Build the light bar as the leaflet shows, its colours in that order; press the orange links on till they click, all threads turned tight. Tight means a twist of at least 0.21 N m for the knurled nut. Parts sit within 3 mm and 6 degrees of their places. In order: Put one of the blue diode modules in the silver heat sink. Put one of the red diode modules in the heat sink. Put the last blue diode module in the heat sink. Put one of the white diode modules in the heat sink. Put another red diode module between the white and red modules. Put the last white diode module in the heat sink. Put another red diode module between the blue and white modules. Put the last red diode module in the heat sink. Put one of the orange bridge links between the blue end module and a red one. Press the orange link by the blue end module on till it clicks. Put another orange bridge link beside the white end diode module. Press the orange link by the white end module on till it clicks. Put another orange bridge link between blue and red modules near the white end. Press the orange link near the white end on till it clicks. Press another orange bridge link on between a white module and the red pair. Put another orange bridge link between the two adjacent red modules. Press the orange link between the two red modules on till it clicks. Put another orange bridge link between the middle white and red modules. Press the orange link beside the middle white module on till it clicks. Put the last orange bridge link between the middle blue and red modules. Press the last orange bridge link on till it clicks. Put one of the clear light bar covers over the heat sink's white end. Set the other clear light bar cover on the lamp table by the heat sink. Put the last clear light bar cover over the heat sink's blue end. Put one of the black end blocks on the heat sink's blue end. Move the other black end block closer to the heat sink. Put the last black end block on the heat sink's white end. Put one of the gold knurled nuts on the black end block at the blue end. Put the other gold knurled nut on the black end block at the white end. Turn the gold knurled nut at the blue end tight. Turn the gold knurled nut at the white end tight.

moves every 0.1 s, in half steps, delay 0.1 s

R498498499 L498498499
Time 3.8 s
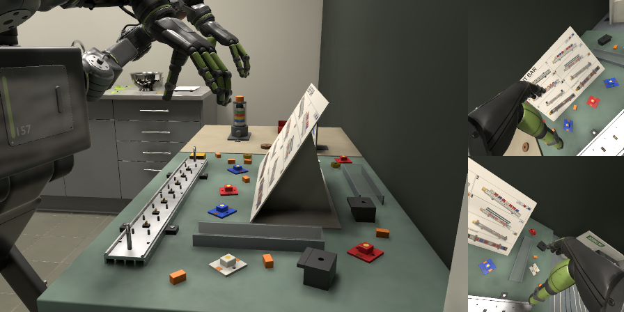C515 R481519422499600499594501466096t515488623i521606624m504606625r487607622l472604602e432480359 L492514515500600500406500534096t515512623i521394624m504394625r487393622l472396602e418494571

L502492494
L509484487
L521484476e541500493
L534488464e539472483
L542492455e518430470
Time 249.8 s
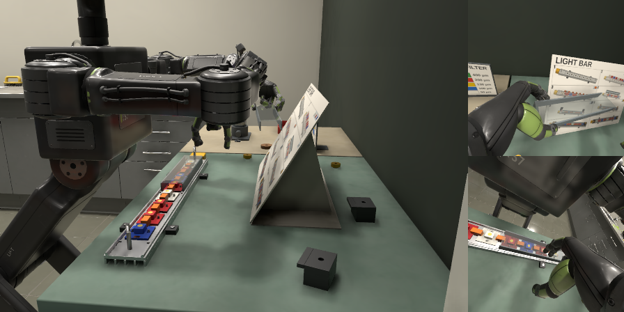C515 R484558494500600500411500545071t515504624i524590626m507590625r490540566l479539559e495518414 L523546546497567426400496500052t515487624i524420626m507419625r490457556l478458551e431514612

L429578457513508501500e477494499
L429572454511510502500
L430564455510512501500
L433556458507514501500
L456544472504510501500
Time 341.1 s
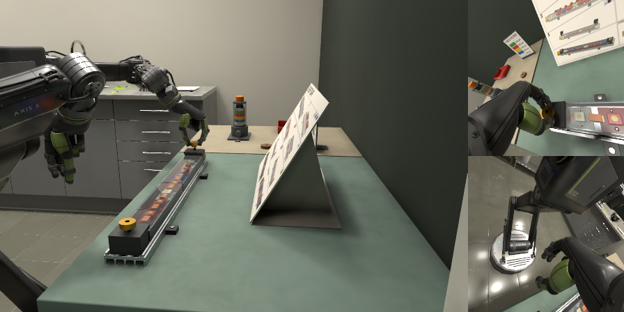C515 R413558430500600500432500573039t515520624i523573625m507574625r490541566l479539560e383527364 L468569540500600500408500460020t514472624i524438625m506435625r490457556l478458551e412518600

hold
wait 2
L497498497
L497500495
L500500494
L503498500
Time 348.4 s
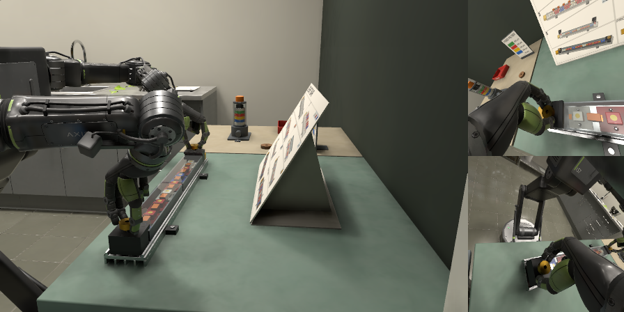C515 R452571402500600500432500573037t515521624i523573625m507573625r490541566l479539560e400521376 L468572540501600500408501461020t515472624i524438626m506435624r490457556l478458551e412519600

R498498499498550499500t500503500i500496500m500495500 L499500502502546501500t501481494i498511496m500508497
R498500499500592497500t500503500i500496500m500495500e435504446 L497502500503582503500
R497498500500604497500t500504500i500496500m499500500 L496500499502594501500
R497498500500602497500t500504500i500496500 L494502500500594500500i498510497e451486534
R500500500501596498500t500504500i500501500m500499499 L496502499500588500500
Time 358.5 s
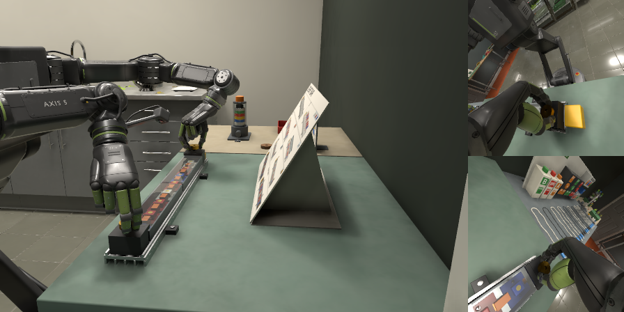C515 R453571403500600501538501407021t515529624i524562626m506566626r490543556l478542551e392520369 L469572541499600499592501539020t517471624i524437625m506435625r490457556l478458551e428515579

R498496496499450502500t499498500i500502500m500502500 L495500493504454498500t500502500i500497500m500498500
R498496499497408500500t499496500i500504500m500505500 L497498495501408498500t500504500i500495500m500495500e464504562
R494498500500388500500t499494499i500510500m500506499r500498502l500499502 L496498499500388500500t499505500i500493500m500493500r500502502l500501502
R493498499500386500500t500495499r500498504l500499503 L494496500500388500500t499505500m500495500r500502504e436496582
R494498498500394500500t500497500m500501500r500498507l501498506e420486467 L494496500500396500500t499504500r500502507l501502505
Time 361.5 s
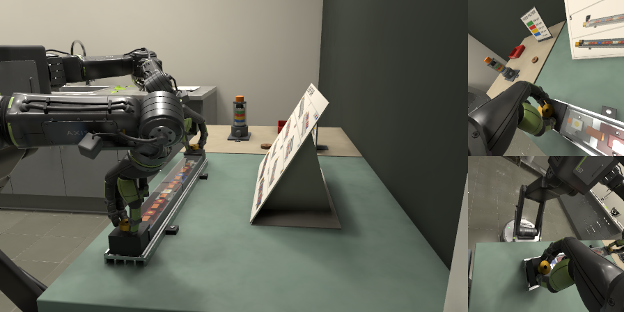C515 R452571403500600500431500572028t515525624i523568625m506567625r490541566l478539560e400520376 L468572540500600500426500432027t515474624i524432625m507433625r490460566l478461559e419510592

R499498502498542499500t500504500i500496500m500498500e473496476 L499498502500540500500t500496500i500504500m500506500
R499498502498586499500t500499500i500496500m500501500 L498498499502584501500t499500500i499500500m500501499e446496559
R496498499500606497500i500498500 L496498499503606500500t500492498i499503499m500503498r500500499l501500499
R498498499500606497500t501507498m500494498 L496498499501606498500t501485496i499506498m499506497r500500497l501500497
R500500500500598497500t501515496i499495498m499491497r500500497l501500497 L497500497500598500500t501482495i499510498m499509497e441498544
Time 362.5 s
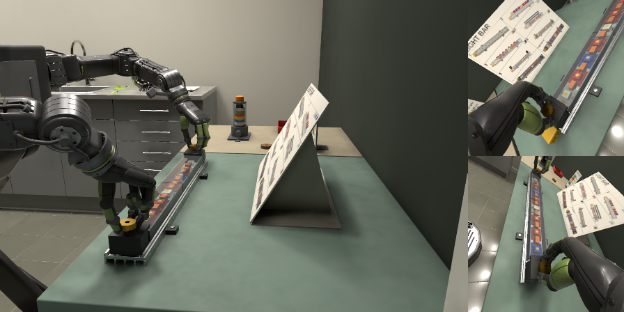C515 R452571403499600500561501580020t516529624i524564625m506565625r490540561l479540555e371517358 L468573541500600501421500561021t514470624i524433625m506436625r490460561l479460555e399510610

R500496497500570497500r500500497l500500498 L493498496499570502500r500499497l500500498e514500491
R500496497500572497500e486490495 L493500496499572502500e526500483
R501496498498574499500 L493498496500576503500e538506475
R501496498498576499500t500516495r500501498l500501498 L493500496500576503500t503484495r500499498l500499499e546510469
R501496498500582497500e523508507 L493500496500582503500e549510463
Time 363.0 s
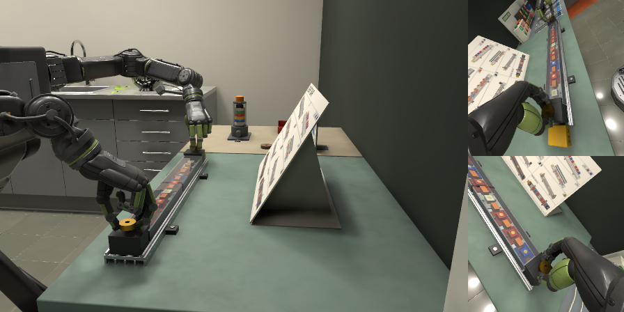C515 R452571404499600500597501524021t516529624i524563625m506565625r490540558l479540553e365515356 L469573541501600500477500597021t514471624i524434625m506436625r490459558l479460552e404511606

R501496498500586497500 L491500498502586501500e559510451
R500494497501596498500t500517495r499501499l500501499 L491500498502596501500t504484495m500509497r499499499l500499499e563512441
R501494498500606500500 L493500499500606503500e573508423
R501494498498614499500 L493500499502612504500
R500494497498616499500r500502499 L492500501503616503500
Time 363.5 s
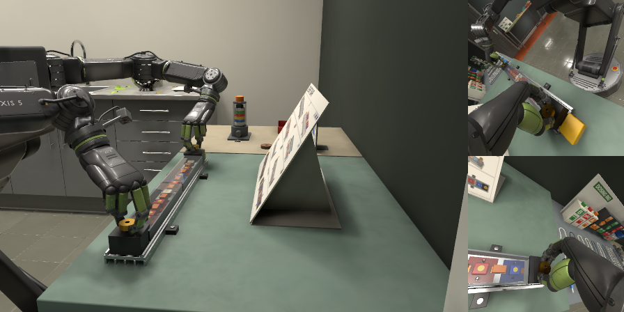C515 R452571404499600501579501439021t514528624i524563624m506565625r490542556l478542551e378516360 L469572540502600499561500579021t515472624i524434625m506437625r490458556l478458551e419514592

R498494499498590499500 L492500501503590503500
R497494500497544500500e534506522 L493500502502544504500e522496463
Lt502482495m500506498r500499500
hold
Rt503518495i499495499m500490496
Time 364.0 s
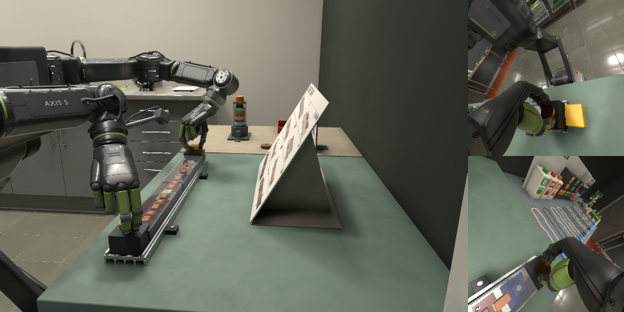C515 R453571403500600500538500408020t513528624i524562624m506565625r490543556l478542551e392519369 L469572540501600499592500538021t515472624i524435625m505438625r490457556l478458551e428513579

R497498500500500500500 L497498500500500500500
hold
hold
hold
L497498500500500500500
hold
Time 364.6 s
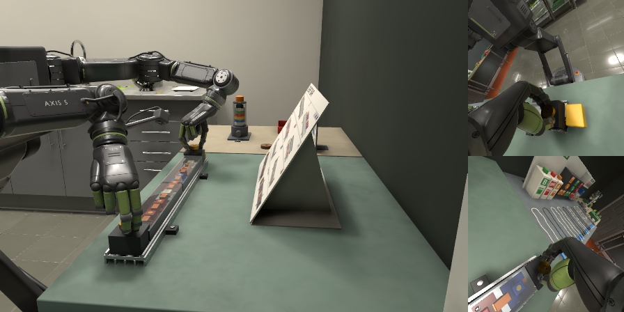C515 R453572403500600500538500408020t514528624i524563625m506565625r490543556l478542551e392519369 L469572540501600498592500538021t515472624i524435625m505437625r490457556l478458551e428513579

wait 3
R497496500t502509498i499497499m500495498 L496498502t501491498i499504499m500503499
R497494500500492500500t500501500i500499500m500499500 L493500502502492501500t500499500i500501500m500501500
R498494499502452501500t500498500i500502500m500502500 L493500502504452501500t500502500i500498500m500498500
R498496499500408503500t500496500i500504500m500504500 L494500500504408501500t501503500i500495500m500495500e460502561
R496498499499388502500t500495499i500508500m500507499r500499502l500499501 L496498502502388501500t501505500i500493500m500491500r500501502l500501501
R494498498500384500500t499496500m500505500r500496504l501498505 L496496502499384502500t501505500i500495500m501491500r500500504l501502505e435496581
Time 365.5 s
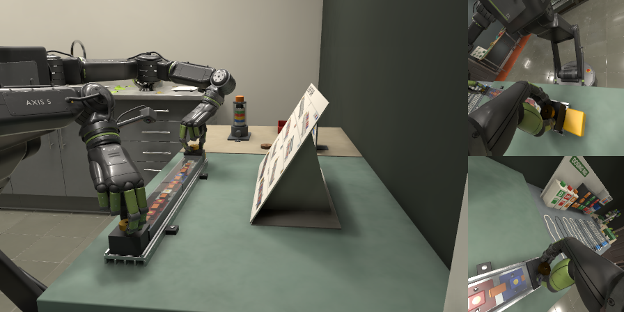C515 R453571403499600501560501420025t515525625i524564625m506567626r490543556l478542551e385518364 L468573540500600501580499559025t514475624i524434625m505436625r490457556l478458551e424514586

R496498499500394500500t500498500i500505500r500499505l500499504 L497496500497394500500t500502500m501493500r500501504l500501504
R497500500500404500500r500499503l501498504 L500496500498404499500m501497500l501502504
R498502499502412501500r500501504l501499504 L500498500498412499500m500501500r500503504l501501504
R498500499503420500500l501499504 L498496499498420499500r500502504l501500504e450478536
R497498500503424500500r500501503e491494495 L497496500498424499500r500501504
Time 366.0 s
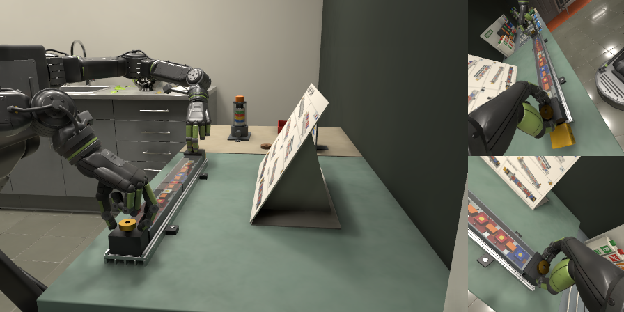C515 R452571403499600499599502514036t514521624i524572625m506573626r490541561l479539556e366516356 L468573540499600501487499599037t515479624i524428625m506426625r490459561l479461556e407513604

R496498499500426500500r500500502 L497496500498426499500
R498498499500430500500 L500496500500430500500r500500502l500500501
R497500500502432501500r500499501 L499498502500432500500
R497498500500434500500r500499501e532500509 L499498502500434500500
R496498502500430500500 L497498500500430500500e503518500
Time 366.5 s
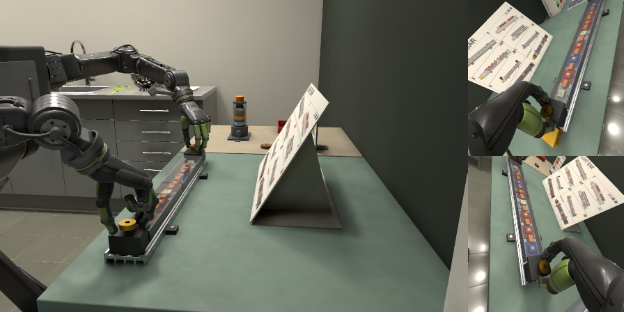C515 R452571403499600499573501569036t514521624i524572625m506573626r490541565l479539559e368517357 L468573540499600500431499573036t515479624i524428625m506428625r490460566l479461559e399507609

R497498500500426500500 L500498500498424499500
R499500502502424501500 L503498503498422499500
R497500500502414501500 L502496501498414499500
R497498500500402500500 L498498499498402499500e559494456
R498498499500394500500 L498498499498392499500
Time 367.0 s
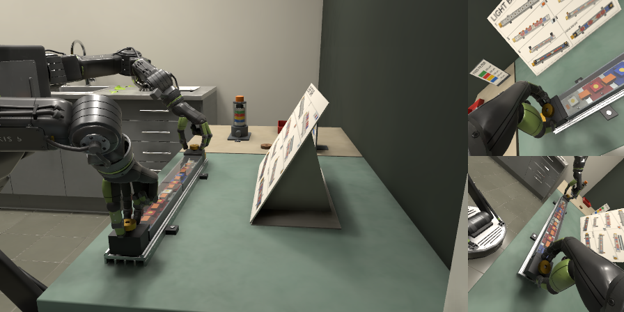C515 R452571403500600500502500600036t514521624i524572625m506573626r490540566l479539559e383518363 L468573541499600499400499503036t515479624i524428625m506428625r490460566l479461560e404510606

R498498499499388502500e587496565 L499498502500386500500e581494422
R499498502499416502500 L499498502502416501500
R499494502497460500500 L497496500502462501500
hold
hold
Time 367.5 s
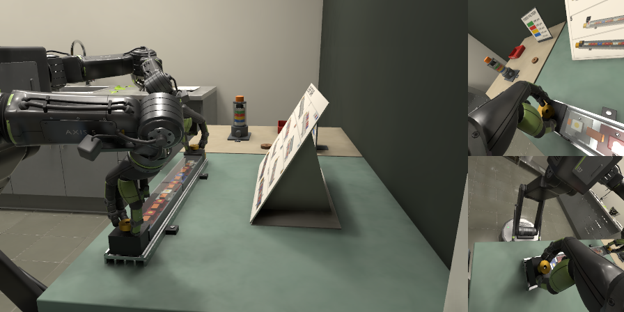C515 R452571403500600500431500572036t514521624i524572625m506573626r490540566l479539559e400518375 L468573540501600499427500431036t515479624i524428625m506428625r490460566l479461560e419509592

L497498500500500500500
hold
Rt501505500i500496500m500494499 L500500500t500495500i500504500m500505500
R500498500500502500500 L500500500
Ri500496500m500495500 L498498499500502500500i500504500m500505500
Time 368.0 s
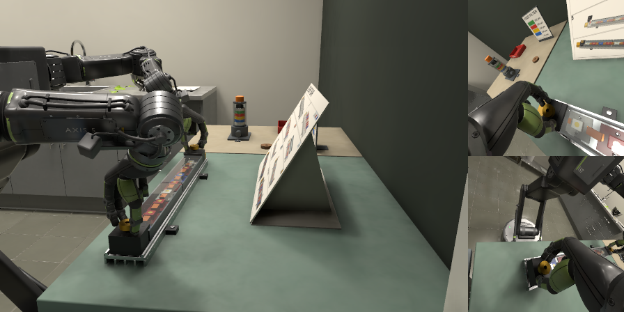C515 R452571403500600500431501572036t514521624i524572625m506572626r490540566l479539559e400518375 L468572540501600499428500431036t515479624i524428625m506428625r490460566l479461560e419509592

R497498500500502500500t500504500i500496500m500501500 L498498499t500496500i500504500m500505500
R497498500500514500500i500496500m500501500 L498498499500514500500t500496500i500504500m500505500
R497498500501556498500t500501500i500496500 L500498500502556501500t500496500i500504500m501500500
R497500500501594498500t500501500i499500500m500499500e434502445 L497498500502594501500t500497499i500501500m500502499e439498564
R497498500500608500500t501508498i499497499m500496499r500500499l500501499 L494498500503608500500t501489497i499503499m500505498r500499498l500500498
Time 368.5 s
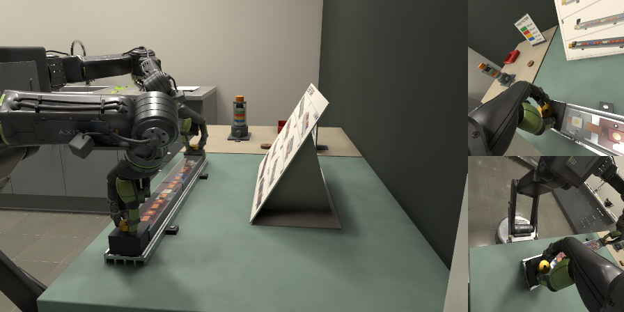C515 R452571403500600500447500585026t515527624i524566625m507569625r490540566l479539559e396518372 L468573540499600500415499447024t515473625i524434625m506434626r490460566l479461560e416509596

R497496500500608497500t501515496i499494498m499493498r500500497l500500498 L497498500501608498500t501483495i499507498m499509497r500500497l501500497e433500553
R500498500500596497500t502517495i499492498m499491497l501500497e419490456 L498498499500596500500t501483495i499510497m500510496r500500497
R500498500501582498500r500500497l501501497 L498498499500582500500i499511497m500510496r500500497l501499497
R503498500501574498500t501514496r500500497l501501497 L498498499499574502500m500511496r500500497
R501496498500572497500t500515495i499492498m500492497r500500497 L496498499499572502500m500510496r500500497l500500498
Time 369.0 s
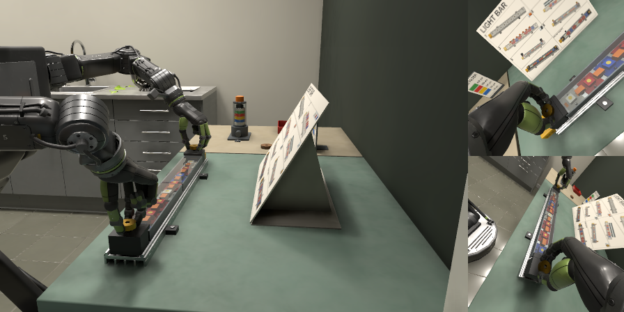C515 R452571403500600499529501596021t515530624i524565625m506568625r490540563l479539557e375517359 L468573540499600501404499529021t516470624i524434625m506435625r490460563l479461557e401509608

R501496498500568497500t500516495r500500497l500500498 L497498497498570499500i498509497r500500497l500500498
R501496498500568497500r500501497l500500498 L497498497498568499500
R501496498500568497500 L495498496500568500500t501486496i499508498m500508497r500499497l500499498e518500489
R503496497500572497500 L495498496500572500500t501488497i499507499l500499498
R503496497498572499500r499501498l500501499 L495498496500572500500l500499498
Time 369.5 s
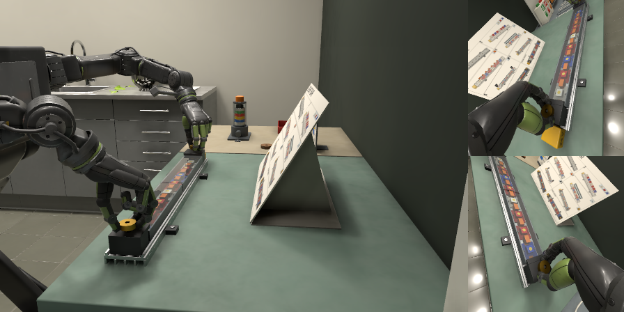C515 R452571403500600500585500552021t516529624i524564625m506567625r490541558l479540553e365515356 L469573541500600500447500585021t515471624i524434625m506435625r490460559l478460553e401510608

R503496497498574499500 L497498497500576500500t501484495i499508498m500508497r500499499
R504496498498580499500 L496498499502580501500t502482494i499508497m500509496
R504494498498584499500t500517495r500501499l500501499 L496498499502584501500m500509497r500499499e556508451
R503494497498594499500 L497498497502592501500r499499499
R503494497498608499500e586498535 L497498497500606500500m500508497e567504423
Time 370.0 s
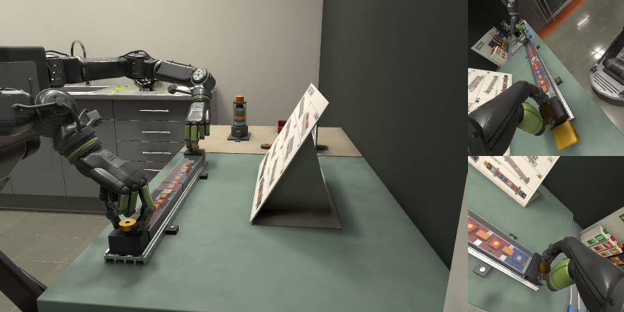C515 R452571404499600501598501482021t515529624i524564625m506566625r490542556l478541551e370515357 L469573540500600500518500598021t515472624i524435625m506436625r490458557l478459551e413513599

R503494497498614499500 L496500499500614500500
R503494497497614497500 L496500499502614501500e561498410
R501494496496586499500 L496498499503584503500
R500494497497540500500 L496498499503540500500
hold
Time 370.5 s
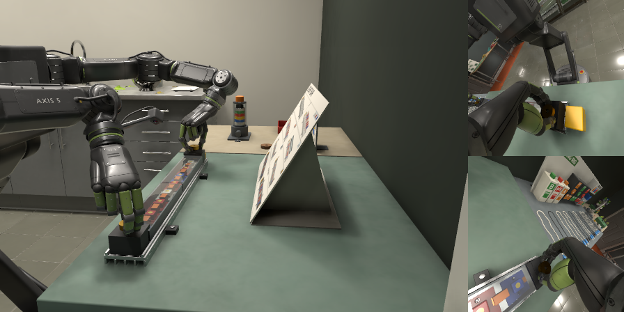C515 R453572403501600501542500409021t513529624i524562625m506566625r490543556l478542551e391516368 L469573540500600499590501543021t517472624i524435625m506437625r489458556l478459551e428513579

Rt504518495i499496499 Lt498482495r500499500
Rt504517495 Lt498483495
Rt502508498i499498499m500497499 Lt499492498i499504499m500503499
Rt499500500i500500499m500501500 Lt501500500i500499500m500499500r500501500
R500494497499470502500t499498500i500502500m500502500 L496498499502470501500t501502500i500497500m500498500
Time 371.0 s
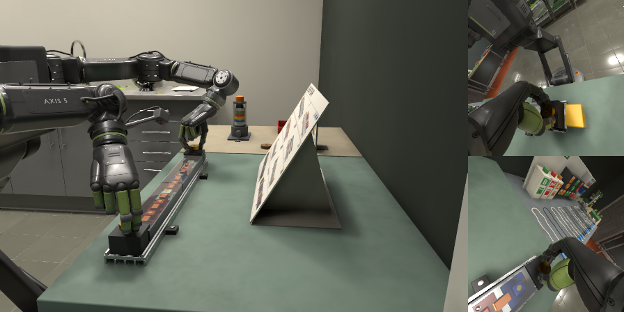C515 R453572403501600501538500408021t514529624i524563625m506567625r490543556l478542551e392517369 L469573540501600499592500538022t516473624i524435625m506437625r490457556l478459551e428513578

R500496497497424503500t499496500i500504500m500504500e448486462 L496498499503422503500t500504500i500495500m500496500
R494498498497394503500t501495500i500507501m500505500r500499502l500499502e461490474 L496498502503394503500t499505500i500495500m500493500r500501502l500501501e452498573
R491498498497384503500t501496499i500507500m500503500r500499504l500499503 L495498503502386501500t500504500m500494500r500503503l501503503
R493498496500390500500t501497499i500505500r500497505l501497504 L497498503500392500500i500498500m500496500r500501506l501502505
R495500496501402498500t501499500i500503500m500501500r500499506l501499505e427496471 L499498502500402500500t499500500e436492564
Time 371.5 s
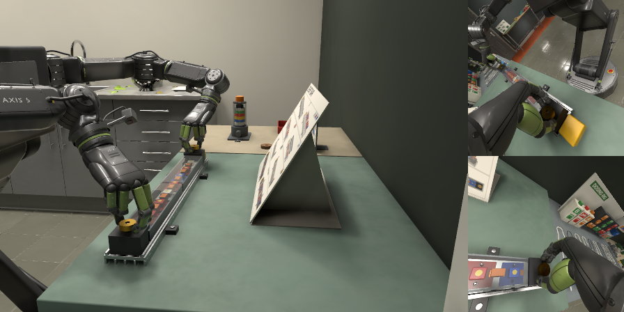C515 R453571403499600499589500454034t514521624i524569625m506572625r490542558l478541553e377515360 L468573540499600501546500589034t516479624i524429625m506430625r490459558l478460552e419513592

R498500499500412500500i500501501r500500504 L500496500501412498500r500500503
R498500499500418500500t500501501r500501503l500500503 L500498500500420497500r500500502l500500502
R496500499502424501500t500501500r500500502 L499498502498426499500r500500502e457482531
R496498499502428501500r500500502l500500502 L497498503500428500500r500500502l500500502
R498498499500430500500 L499496502500430500500r500500502l501500502
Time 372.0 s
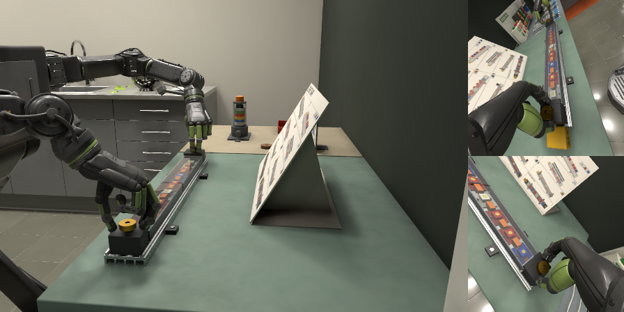C515 R452571403500600499594500534036t515521625i524572626m506573625r490541564l478539558e365514356 L468573540499600500466500594036t515479624i524428625m506428625r490460564l478461557e404510606

R498498499500432500500r500500501 L497498500498432499500r500500502
R497500500500436500500e526498507 L497498500500436500500
R496498502500434500500 L497498500500434500500e495498503
R497498500502428501500e546500514 L500498500500430500500e503516500
R497500500502426501500 L500498503498424499500
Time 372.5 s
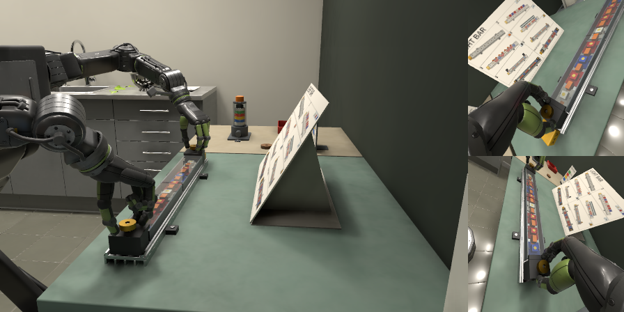C515 R452571403501600499561500579036t515521624i524572626m506573625r490541566l478539559e370515358 L468573540499600500420499561036t515479624i524428625m506428625r490460566l479461559e399507609

R499496502500422500500 L502496501498420499500
R496500502500410500500 L500498500498410499500
R498498499500398500500 L500498500500398500500
R498498499499392502500e591498563 L500498500500390500500e578494432
R499498502499394502500 L500498500500392500500
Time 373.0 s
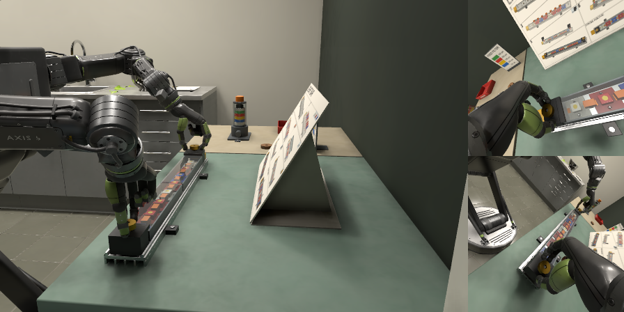C515 R452571403501600501487499599036t515521624i524572626m506573625r490541566l478539559e388517366 L468573540500600498401499487036t515479624i524428625m506428625r490460566l479461559e409509602

R499496502499428502500 L497498500500430500500
R497498500499474502500 L494500500502474501500
L494498500
R496498499498500499500
hold
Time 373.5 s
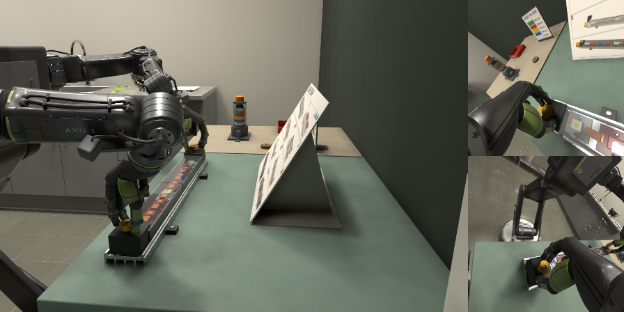C515 R452571403500600502431499573036t515521624i524572626m506573625r490541566l478539559e400517375 L468573540501600499428500431036t515479624i524428625m506428625r490460566l479461559e419509592

hold
R499498502
Rt500504500i500494499m500496500 Lt500495500i500504500m500504500
R499496502500502500500 L499496502
Rt500504500i500495500m500496500 L500496500500502500500m500504500
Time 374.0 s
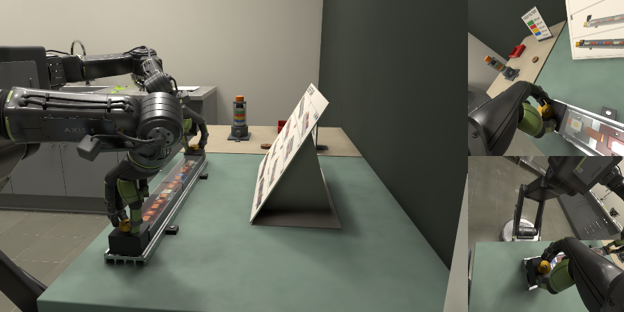C515 R452571402500600501431499573034t515522624i524571625m506572625r490541566l478539559e400517375 L468573540500600499427500431034t515478624i524429625m506429625r490460566l479461559e419509591

R499498502500502500500t500504500i500497500m500496500 L500498500500504500500t500496500i500503500m500504500
R497498500500524500500i500496500m500496500 L499498502500524500500t500496500i500503500m500504500e486494517
R497500500497568500500t500504500i500501500m500496500e456500462 L499498502500568500500t500501500i500503500m500504500
R497498500497602500500t500501500i500499500m500499500 L497498500503600500500i500503500m500499500
R497498500498612499500t501508498i499496499m500496498r500500498l501500499e415494439 L497498500501610498500i500504501
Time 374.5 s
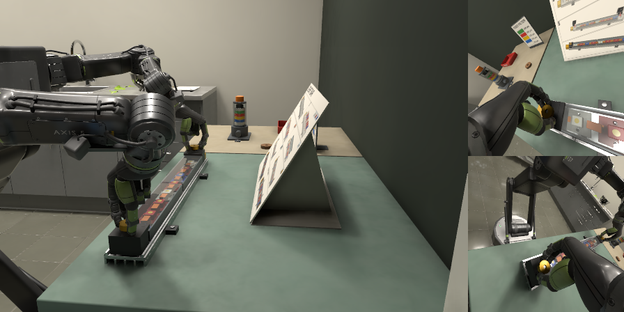C515 R452571403500600500451500587024t515527624i524566625m506567625r490541566l478539559e395517371 L468573540500600499413499451025t516474625i524434625m506435625r490460566l479461559e415508596

R500498500500604497500t501514496i499492498m500492497r500500497l501500497 L497498500500606500500t500493499i499502500m500503499r500500499e434498551
R500498500500590497500t502517495i499491498m500491497 L497496500500590500500t501485497i499505498m500508498r500500497l500500498
R501496498501578498500i499491498m500490497r500500497l501500497 L498498499500576500500t501480495i499508497m500510497
R501496498501572498500t501517495r500500497e448488478 L498498499500572500500t501482495i499509497r500500497l501500497e485502508
R501496498500568497500l500500498 L498498499498570499500t500485496i499507498m500508497r500500497
